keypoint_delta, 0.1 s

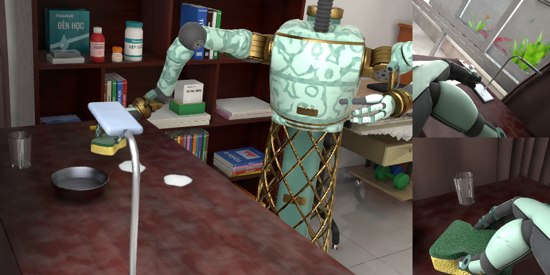R -226 494 1309, -22 67 -71, -96 -3 26, 39, tips 13 13 105, 18 63 106, 3 65 106. L 338 288 1066, -99 15 -1, -1 -2 100, 81, tips 13 10 103, 18 -89 104, 3 -89 105. Camera 567, 3 34 94, 100 -9 0

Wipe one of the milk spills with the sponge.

R499504501486500503515501495t500507500i500498500m500496499 L500500500500500500500500500
